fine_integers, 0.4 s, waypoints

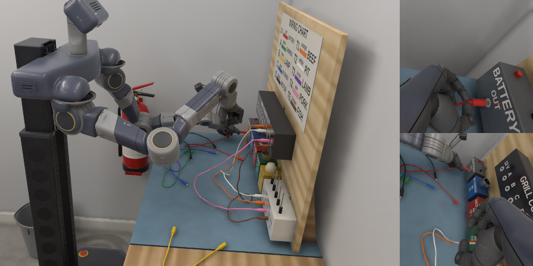R 564 9 229, -2 -3 -100, 39 92 -3, 10, tips 18 29 106, 18 65 107, 6 44 74, -10 40 66, -21 39 60. L 669 404 44, 88 -5 -47, 9 -96 26, 0, tips 17 -37 107, 19 -52 109, 7 -45 63, -10 -42 56, -22 -41 51. Base. Camera 468 -1260 786, 0 91 -41, 100 3 7
56374,862,22912,-6275,-30687,499,979,1767,2936,10585,1755,6467,10750,620,4364,7388,-976,4009,6625,-2105,3878,5991,66877,40374,4441,25339,3111,15031,0,1702,-3650,10678,1900,-5228,10891,664,-4533,6287,-1047,-4221,5599,-2187,-4148,5092,0,0,0

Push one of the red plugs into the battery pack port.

56409,843,22892,-6273,-30684,501,974,1729,2924,10574,1795,6460,10742,612,4375,7411,-981,4014,6596,-2079,3872,5997,67310,40380,4490,25338,3103,15026,0,2018,-5611,9453,2296,-3432,9529,665,-4535,6280,-1067,-4243,5572,-2135,-4099,5156,2,18,-3
